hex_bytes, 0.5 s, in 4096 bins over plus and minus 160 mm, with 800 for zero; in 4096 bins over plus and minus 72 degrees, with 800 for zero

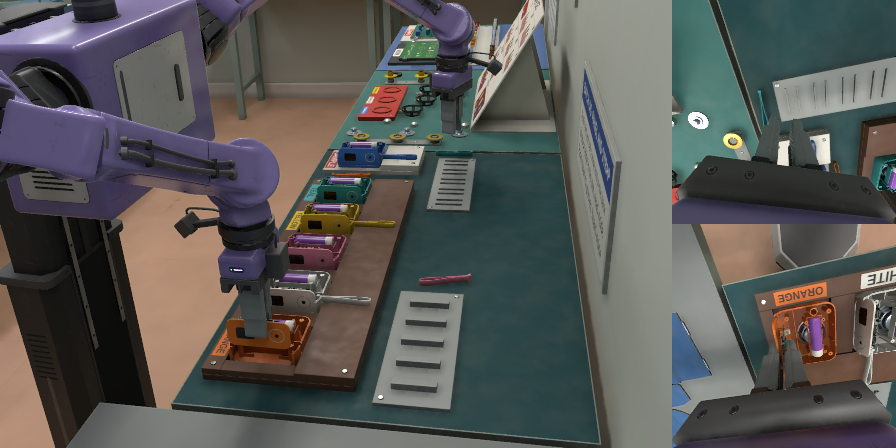R -137 543 820, -1 100 0, 22 1 98, 10. L 211 534 1519, -1 100 -1, -56 -1 -83, 18. Base. Camera 618, -3 44 90, 100 6 0

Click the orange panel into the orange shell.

800800800800800800FFF822713A1F802800728CEF800800800
